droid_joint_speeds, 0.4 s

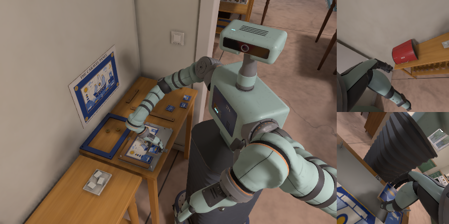R joints 33 43 -46 96 124 -109 -60, 328 -175 53, 0 0 -100, -77 64 0, 45, tips 13 11 105, 18 68 105, 4 68 105. L joints -12 114 54 95 141 -106 55, 377 415 575, 0 0 -100, -100 0 0, 81, tips 13 10 103, 18 -89 104, 3 -90 105. Torso joints 332. Base. Camera 511 601 1092, -23 -68 -70, -95 31 0

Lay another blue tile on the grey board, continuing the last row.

[-0.01, -0.05, -0.02, -0.08, -0.04, -0.02, -0.08, 0.63, 0.000, 0.000, 0.000, 0.000, 0.000, 0.000, 0.000, 0.000, 0.000, 0.00, 0.00, 0.00, 0.00, 0.00, 0.00, 0.00, 0.00, 0.000, 0.000, 0.000, 0.000, 0.000, 0.000, 0.000, 0.000, 0.000, 0.000, 0.000, 0.000, 0.000]
